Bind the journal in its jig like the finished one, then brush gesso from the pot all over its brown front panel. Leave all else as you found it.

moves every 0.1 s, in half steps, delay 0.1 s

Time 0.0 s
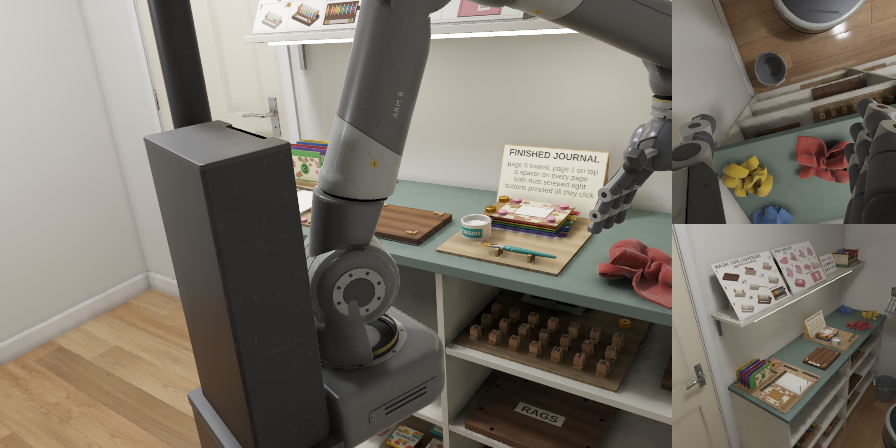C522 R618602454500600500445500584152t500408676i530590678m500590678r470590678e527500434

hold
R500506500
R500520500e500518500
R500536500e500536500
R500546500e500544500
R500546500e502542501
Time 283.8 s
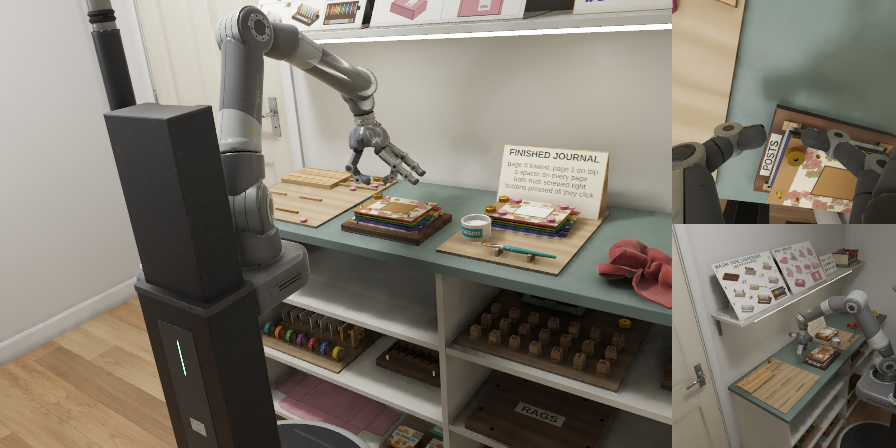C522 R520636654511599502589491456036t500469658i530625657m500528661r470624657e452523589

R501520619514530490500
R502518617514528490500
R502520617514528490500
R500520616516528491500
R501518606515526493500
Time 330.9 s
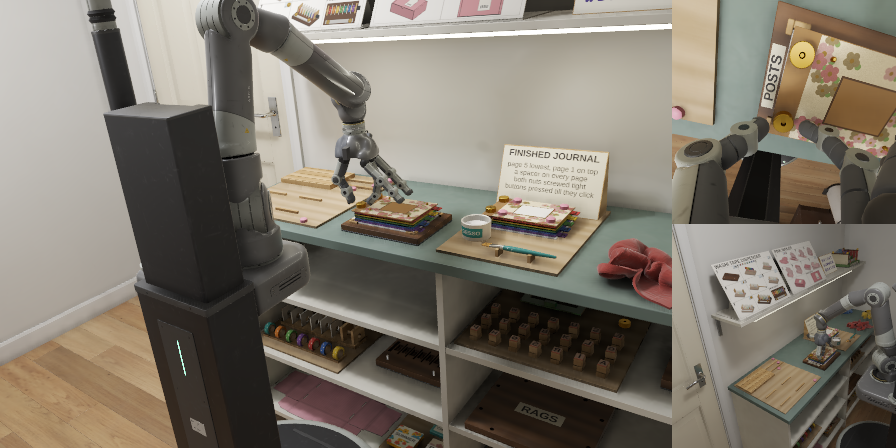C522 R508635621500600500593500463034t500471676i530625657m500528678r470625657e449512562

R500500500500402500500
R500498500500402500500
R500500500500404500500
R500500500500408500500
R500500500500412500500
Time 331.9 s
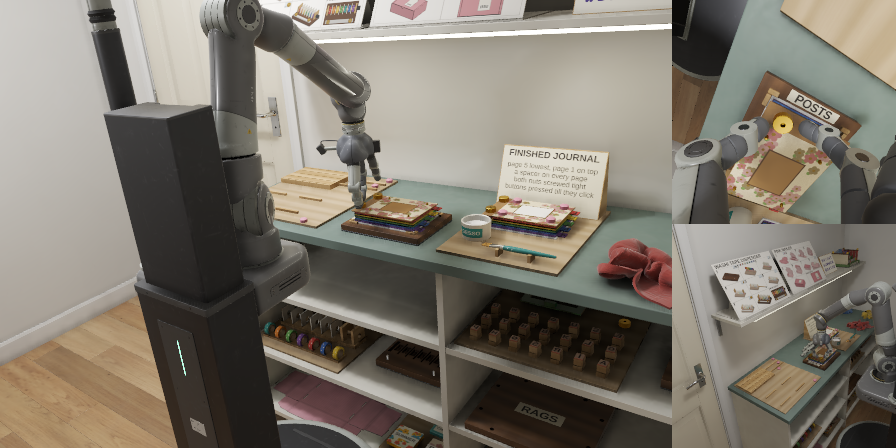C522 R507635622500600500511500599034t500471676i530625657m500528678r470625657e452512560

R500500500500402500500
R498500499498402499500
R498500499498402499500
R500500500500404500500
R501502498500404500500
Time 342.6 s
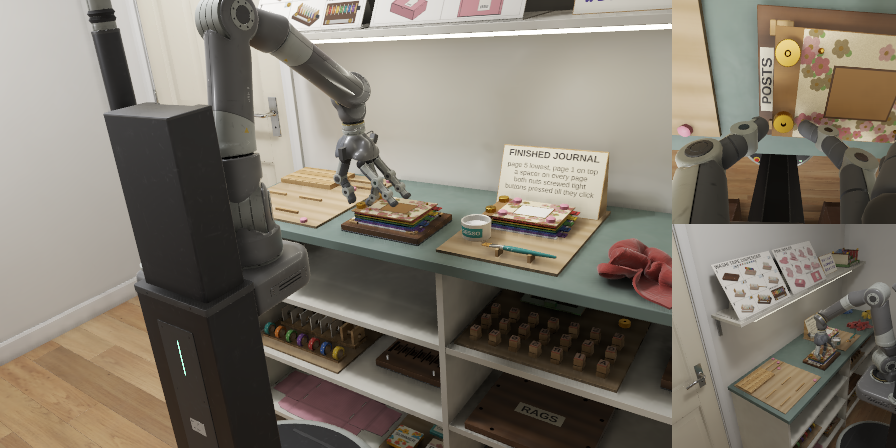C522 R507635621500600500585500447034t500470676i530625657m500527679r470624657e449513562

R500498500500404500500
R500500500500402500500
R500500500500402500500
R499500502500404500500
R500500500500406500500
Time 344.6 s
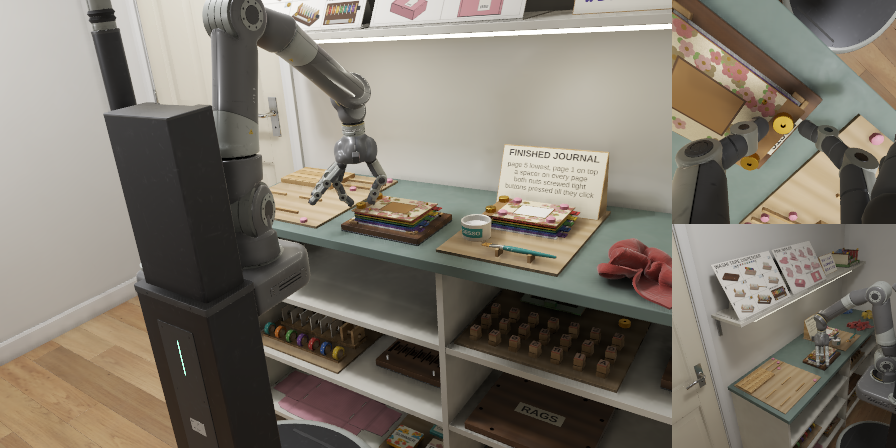C522 R507636621500600500400500498034t500470676i530625657m500527679r470624657e453512559

R500504500500430500500
R500502500500452500500
hold
R500500500500498500500
hold
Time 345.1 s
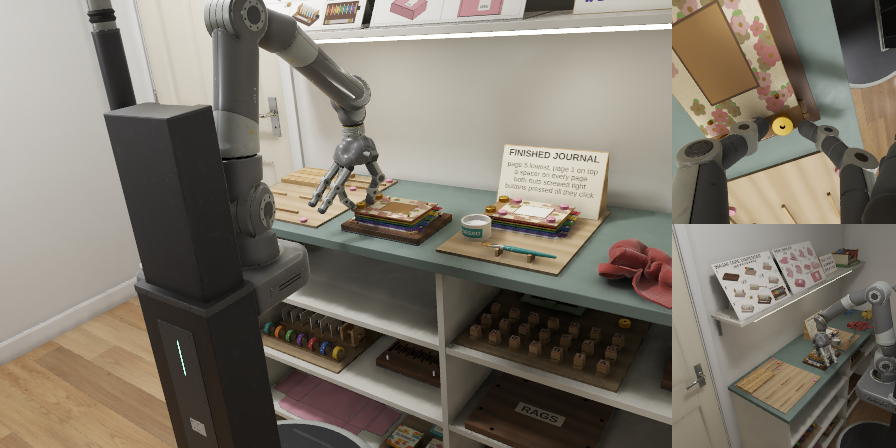C522 R507637621500600500410500456034t500470676i530625657m500527679r470624657e454512559

Rt500502500m500497500
Rt500506500m500494500
Rm500494500
Rt500506500m500494500
Rt500506500m500494500
Rt500501499m500498499
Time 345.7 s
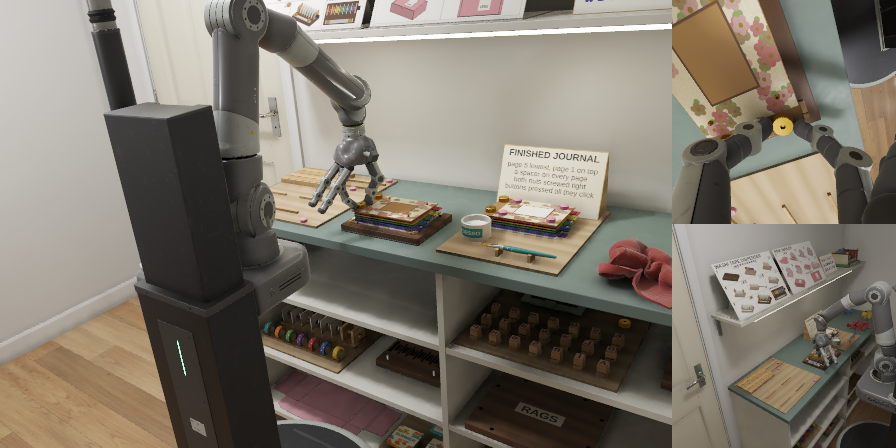C522 R507637621500600500410500456022t500476677i530625657m500521679r470624657e454512559

Rt500504498i500498501m500494497r500499501
Rt500507497i500495505m500489495r500494505
Rt500508497i500493506m500489496r500493506
Ri500492506r500492506
Ri500492506r500492506
Ri500492506r500492506
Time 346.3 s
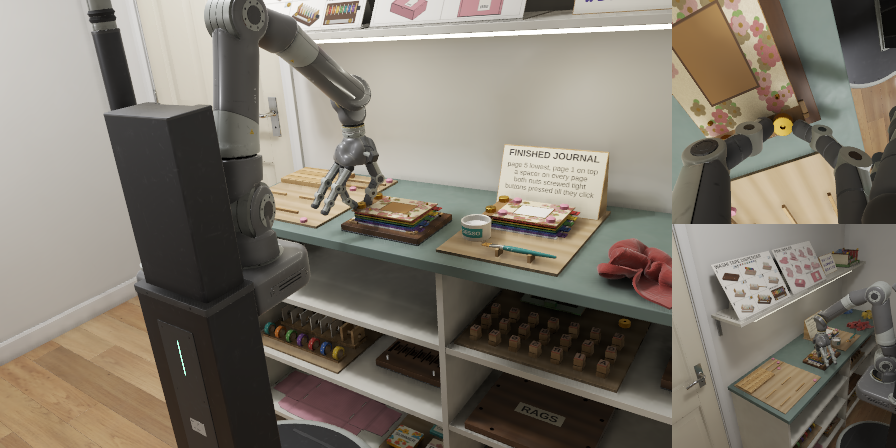C522 R507637621500600500410500456020t500476676i530616664m500520678r470616663e454512559

Ri500492505r500492505
Ri500503498r500503498
Ri500505497r500505497
Ri500505497r500505497
Ri500504497r500505496
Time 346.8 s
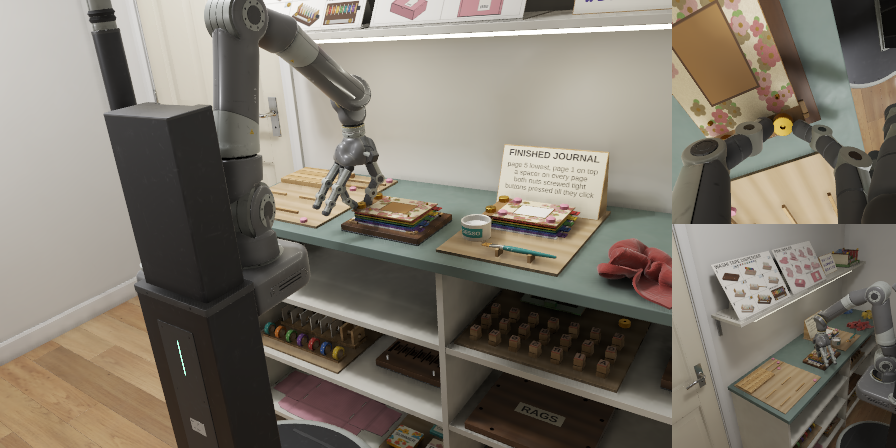C522 R507637621500600500410500456020t500476676i530615665m500520678r470615665e454512559

Ri500502499r500505496
hold
Ri500502499r500505496
hold
hold
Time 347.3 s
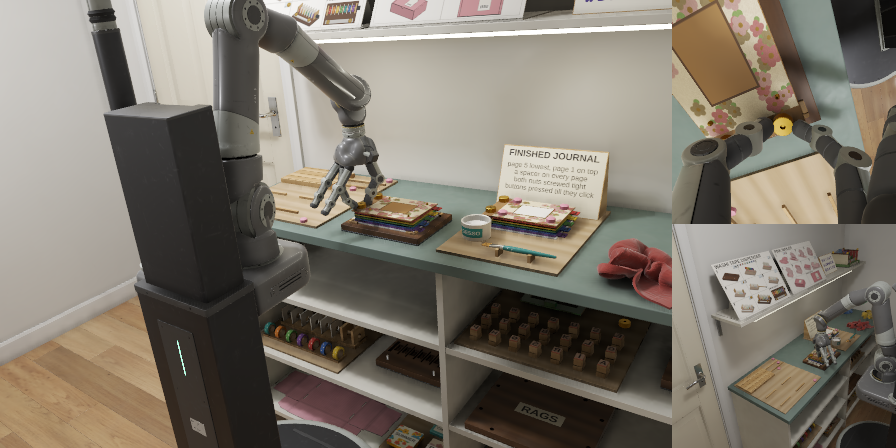C522 R507637621500600500410500456020t500476676i530617664m500520678r470621660e454512559

hold
R500500500500542500500
R500500500500584500500
R500500500500598500500
R500500500500598500500
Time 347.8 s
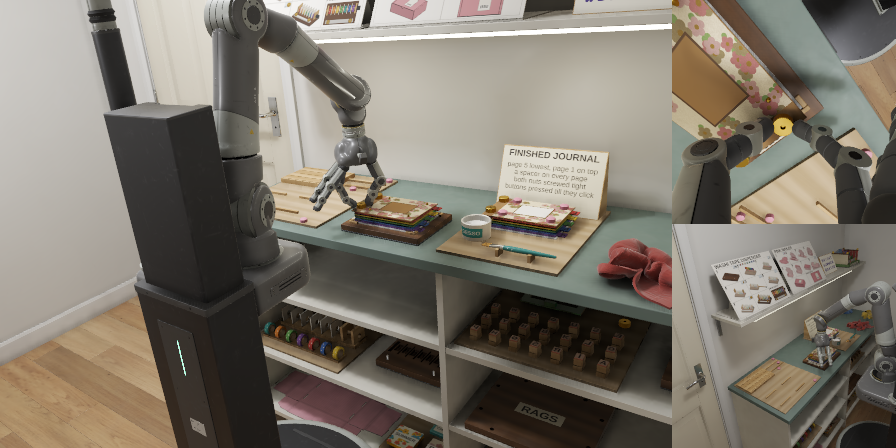C522 R507637622500600500400500496020t500476676i530619662m500520678r470623659e454512559

R500500500500598500500
R500500500500598500500
R500500500500598500500
R500500500500596500500
R500498500500596500500
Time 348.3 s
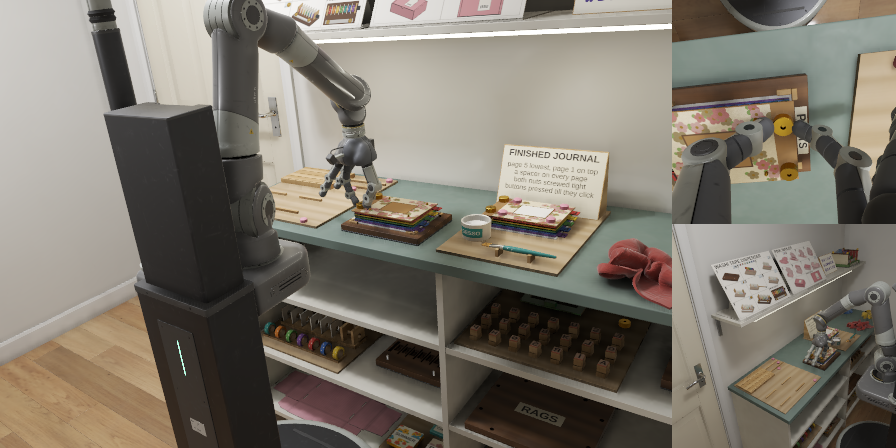C522 R507637622500600500439500579020t500476676i530619662m500520678r470623659e453512560

R500498500500598500500e492502506
R500500500502598501500
R500500500502598501500
R501500498500598500500
R501500498500598500500
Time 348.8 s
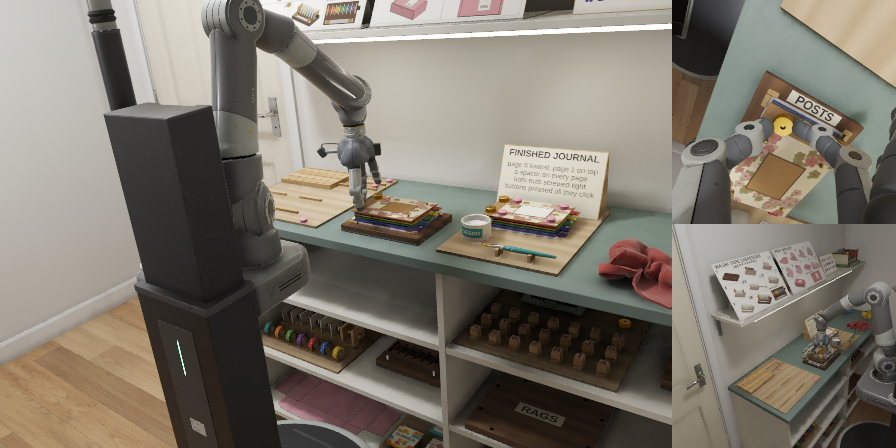C522 R507637622500600500529500596020t500476676i530619662m500520678r470623659e452513561

R500498500500598500500
R500498500500598500500
R500500500500596500500
R501500498502596501500
R501500498500598500500
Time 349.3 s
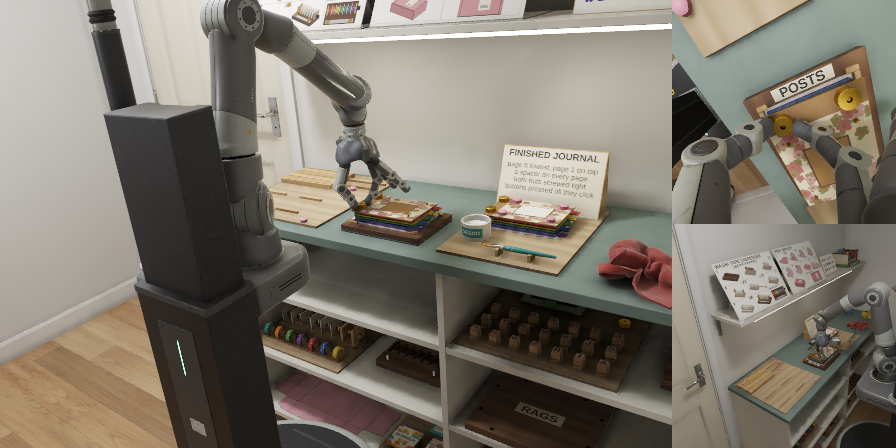C522 R508637621500600500595500532020t500476676i530619662m500520678r470623659e451513562

R500500500500598500500e491500507
R500500500500598500500
R498498499500596500500
R500500500500596500500
R498500499500598500500
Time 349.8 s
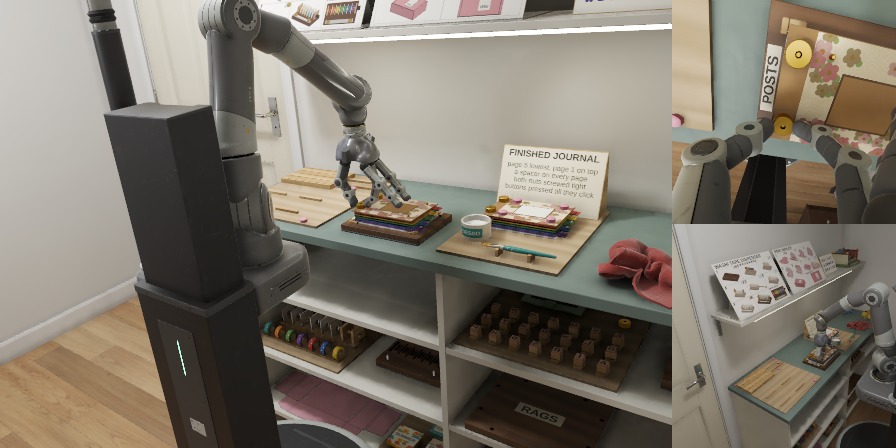C522 R507637621500600500581500442020t500476676i530619662m500520678r470623659e450513563

R498498499500598500500
R500500500500598500500
R500500500500598500500e488502511
R500498500500598500500
R498500499500598500500
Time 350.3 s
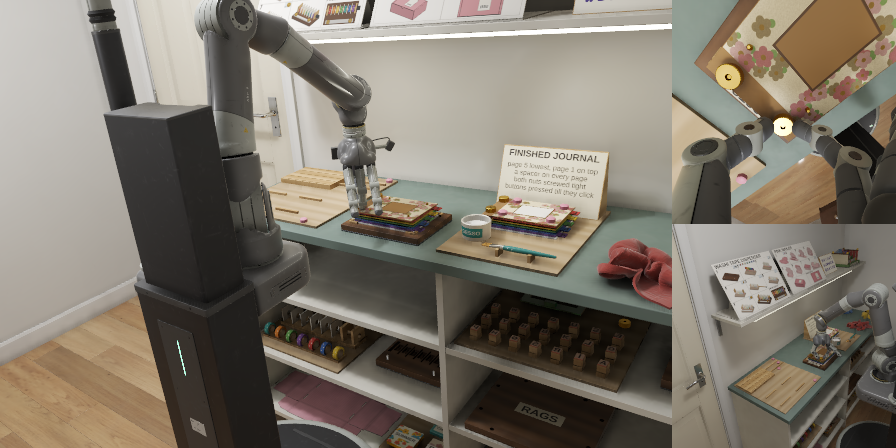C522 R507637621500600500500500400020t500476676i530619662m500520678r470623659e448513564

R500500500500600500500
R500500500498598499500
R500500500498592499500
R500500500500584500500e476506521
R500498500500556500500
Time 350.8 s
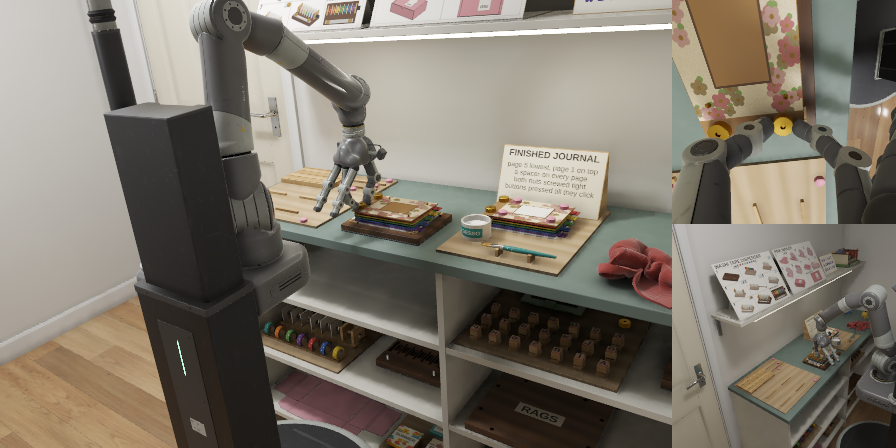C522 R507637621500600500420500440020t500476676i530619662m500520678r470623659e444514568

R500498500500522500500
hold
hold
Rt500506498i500504497m500491497r500503497
Rt500503499i500502499m500496499r500501499
Rt500499500i500499501m500501500r500499501
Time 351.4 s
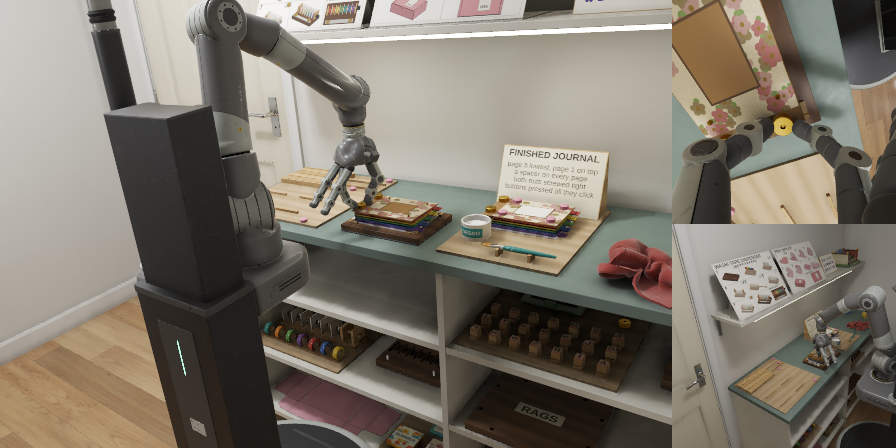C522 R507637621500600500411500455020t500476676i530620661m500520678r470623658e442515570

Rt500498500m500502500
Rt500497500m500503500r500499501
Rt500496500m500503500
Rt500492500i500502498m500508500r500501499
Rt500494500i500504497
Ri500504496r500502499
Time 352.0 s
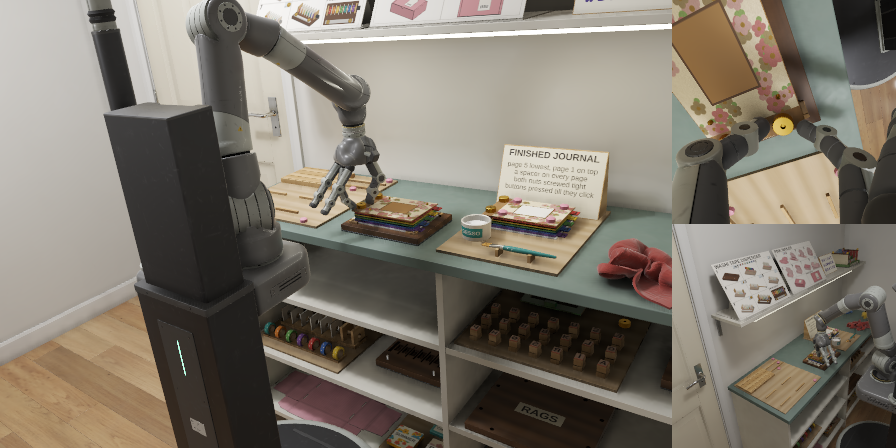C522 R507637621500600500411500455034t500470676i530620661m500527678r470623658e442515570

Ri500503497
Ri500504497
R499492502i500505496e493500502
R500480506r500501499e490500499
R500482506
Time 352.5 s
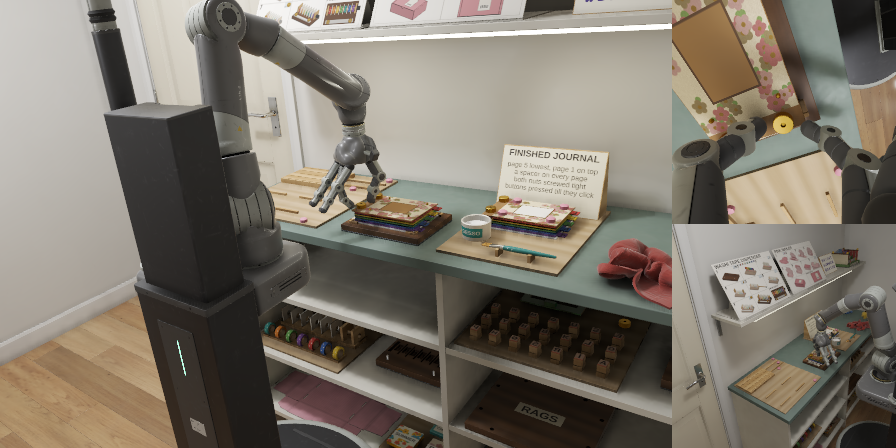C522 R507635622500600500411500455039t500467676i530624658m500530678r470624658e441515570

R502492501
R500498500
hold
R500500500
Rt500495502m500505501
Rt500478506m500522504
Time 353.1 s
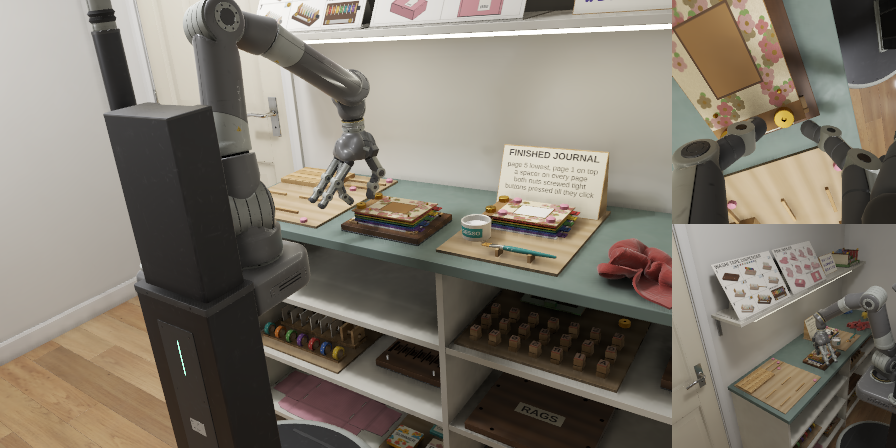C522 R507634622500600500411500455039t500467676i530624657m500530678r470623658e440514569

Rt500461505m500543503
Rt500450499m500550499
Rt500462496m500538495
Rm500520495
Rt500486495
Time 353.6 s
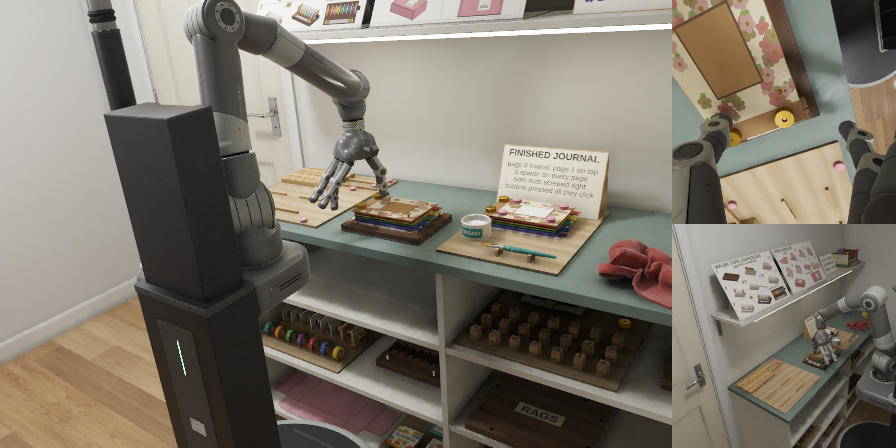C522 R507634622500600500411500455139t500420680i530624657m500583681r470623658e440515569

Rt500492497
R500500500500498500500t500497498m500499500
R500500500497472503500t500508499m500490500
R502500501493434508500t500511500m500488500
R502500501493412508500t500511500m500489500
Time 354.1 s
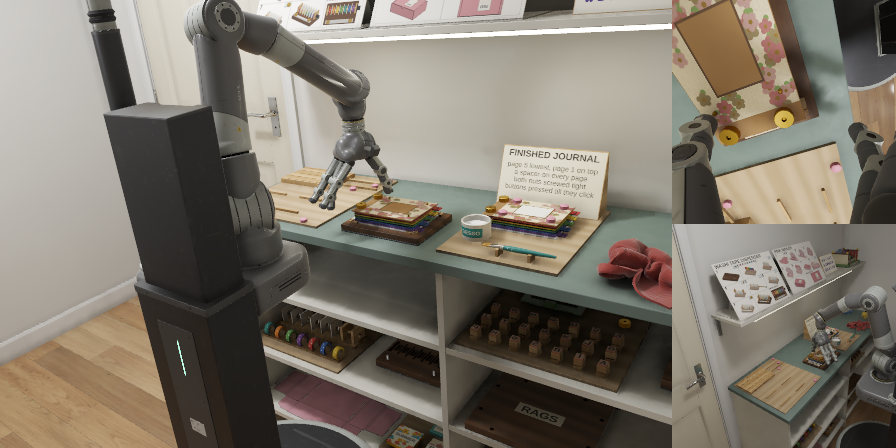C522 R507634622499600499415499447151t500411676i530624657m500586678r470623658e441515570

R500500500497402503500t500509500m500489500
R498500499500396500500t500496500m500489500
R498500499500396500500t500494500m500489500
R498500499498396499500m500489500
R500500500500396500500m500489500
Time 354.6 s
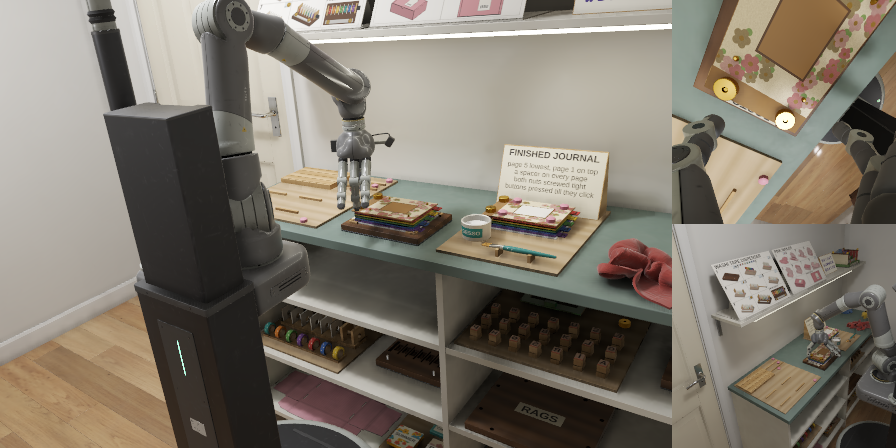C522 R507634622499600494484494402127t500418676i530624657m500569678r470623658e446514568

R500500500500396500500m500489500
R500500500500396500500m500489500
R498500499500396500500m500488498
R499498497500398500500m500488493
R501500498500402500500m500488487
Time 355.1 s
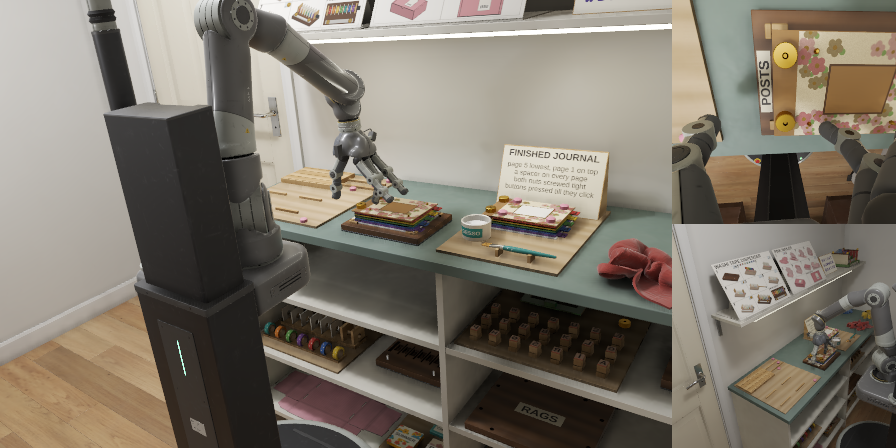C522 R507634622505600497581494442113t500414676i530624657m500550678r470623658e448513561

R500500500500404500500m500488485
R500500500500406500500m500489489
R500500500500410500500t500509501m500501501
R501500498500412500500t500510500m500503500
R501502498500414500500t500517500m500498498
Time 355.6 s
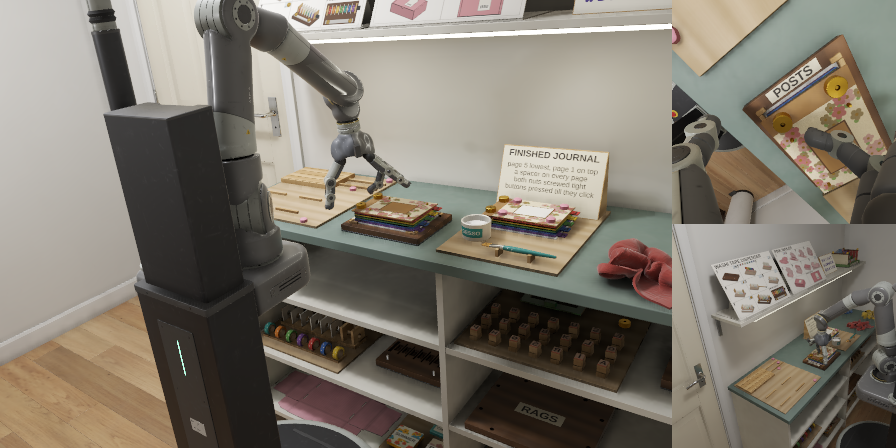C522 R507634622506600502595494531094t500415676i530624657m500533662r470623658e450512557

R501506498500416500500t500520499m500497496
R500508500500418500500t500520499m500497498
R500508500500416500500t500518499m500496499
R500508500500416500500t500514500
R503508499500416500500t500511498
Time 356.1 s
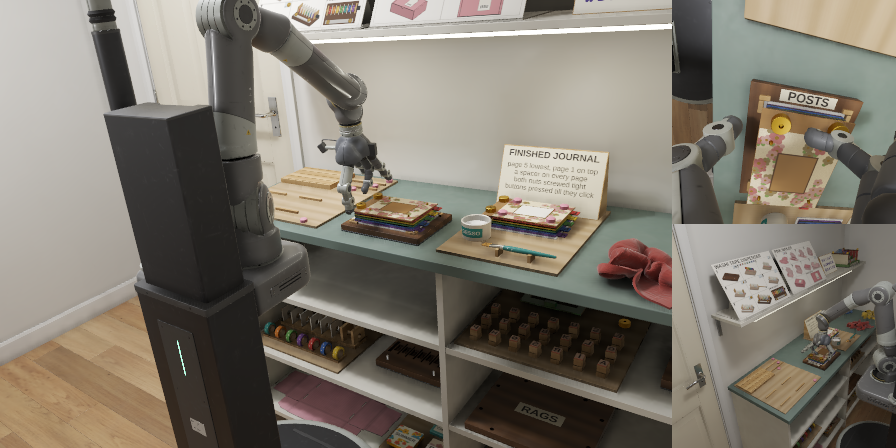C522 R507635622503600506541493591066t500442676i530624657m500531660r470623658e451512556

R502508501500416500500t500511491
R502506501500436500500t500510488
R500504500500464500500t500504496
R501502498500484500500t500501498
R501500498t500507493
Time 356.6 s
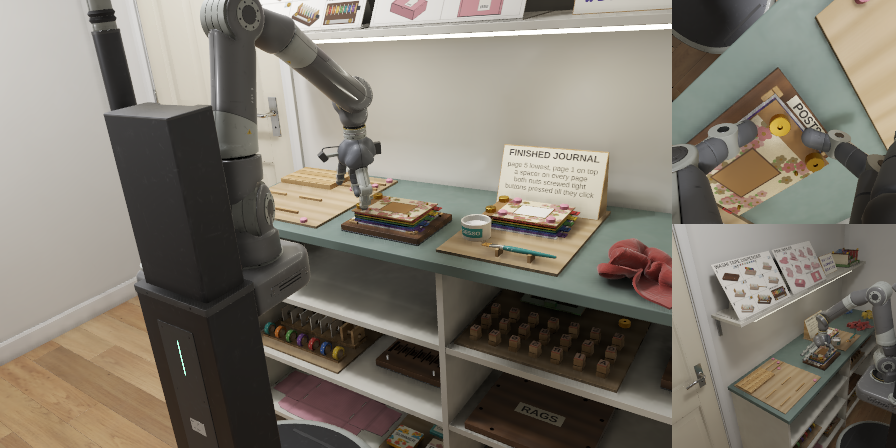C522 R507637622499600506478493597047t500459666i530624657m500529660r470623658e452512559

Rt500505496i500499500m500497499r500501499
Rt500499499i500500499m500499500
Rt500503496i500501499
Rm500501501r500502498
Rt500505496
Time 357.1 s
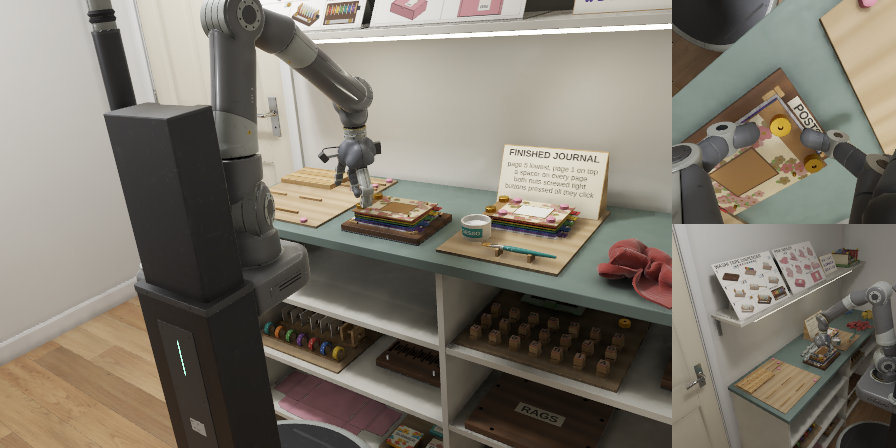C522 R507637622498600506477493597042t500462662i530624657m500528660r470622659e452512559

Rm500501500
R500504500t500504500
R500514500t500503500r500504497
R500520500e498504523
R500520500r500502498e497504522
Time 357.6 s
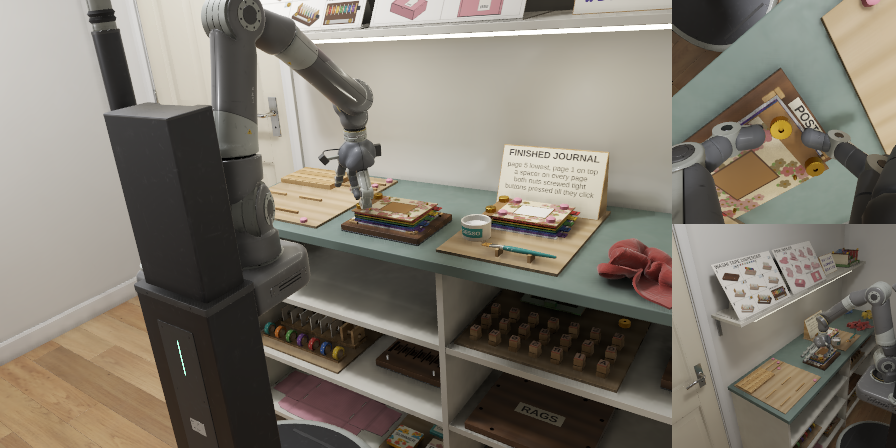C522 R507639622498600506477494597037t500468658i530625656m500529660r470623658e452512560

R499514502e500504513
hold
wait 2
Rt500505500m500495500
hold
Rm500495500
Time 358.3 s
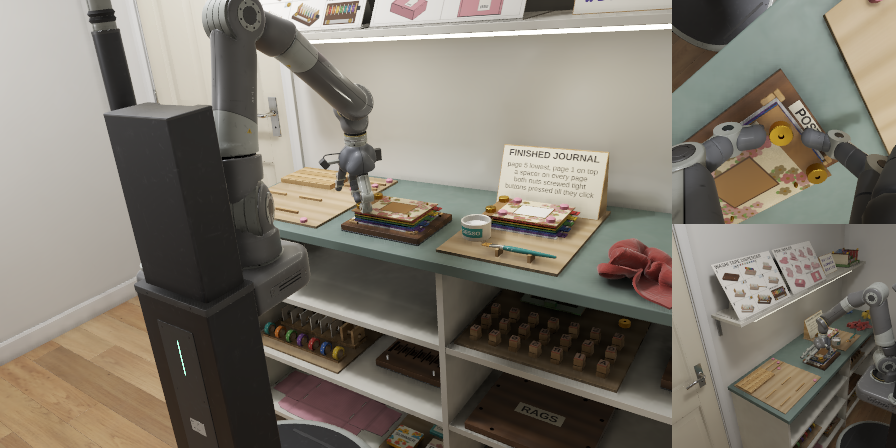C522 R507642622498600506477494597035t500470658i530625657m500528660r470625657e452513563

Rt500503500m500495500
Rt500498500m500495500
Rm500495500
R500500500m500495500
Rt500503499i500499501m500496498r500499501
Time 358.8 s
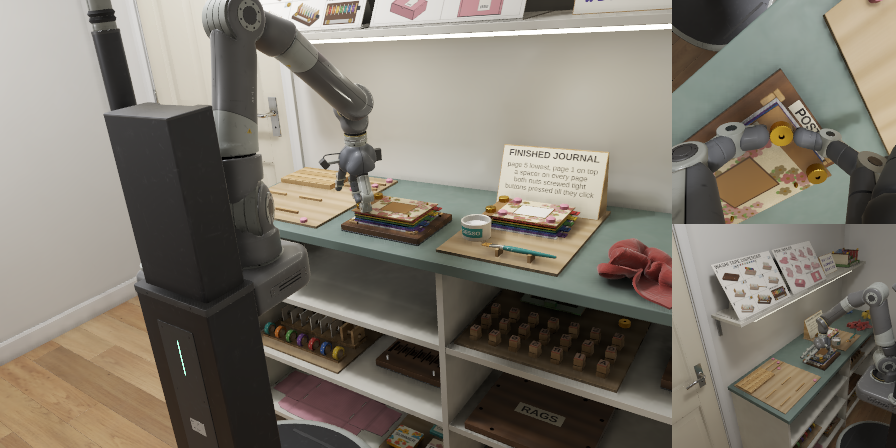C522 R507642622498600506477493597025t500472658i530625657m500519660r470625657e452513563

Rt500512495i500494505m500484491r500494505
Rt500519491i500493506m500474483r500493506
Rt500520489i500492506m500471480r500492506
Rt500521489i500492506m500470480r500492506
Ri500492506r500492506
Ri500492505r500492505
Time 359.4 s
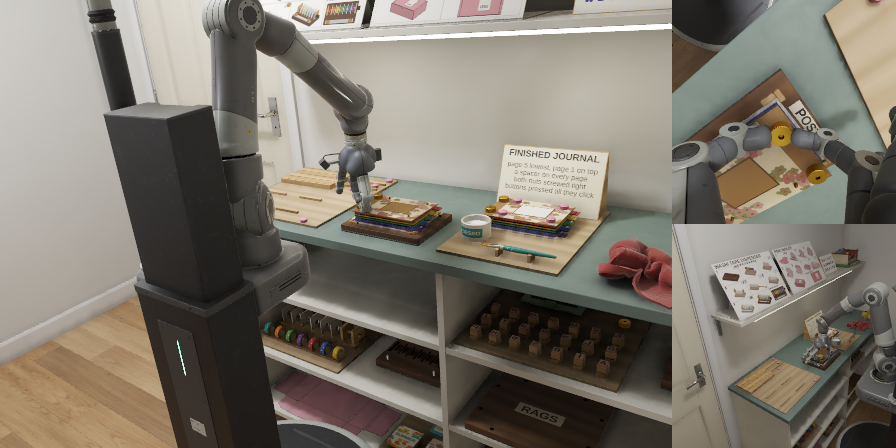C522 R507642622499600506477493597019t500475657i530616664m500517659r470616664e452513563

Ri500492505r500492505
Ri500514489r500514489
Ri500515489r500516488
Ri500514489r500515488
Ri500507494
